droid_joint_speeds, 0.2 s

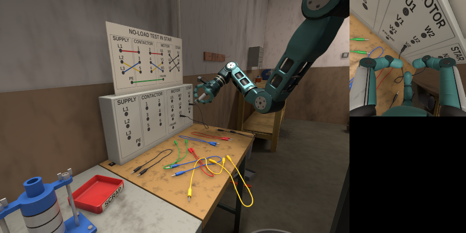R joints 34 21 106 54 -108 50, 569 -154 212, 78 -4 -62, 14 -96 24, 25, tips 0 -21 137, 18 10 136, -18 11 136. Torso joints 677. Base. Camera 147 667 381, 55 -79 -27, -82 -57 -4

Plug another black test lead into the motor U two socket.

[-0.54, 0.00, 0.12, 0.11, -0.05, 1.05, 0.83, 0.000, 0.000, 0.000, 0.000, 0.000, 0.000, 0.000, 0.000, 0.000, 0.000, 0.000, 0.000, 0.00]
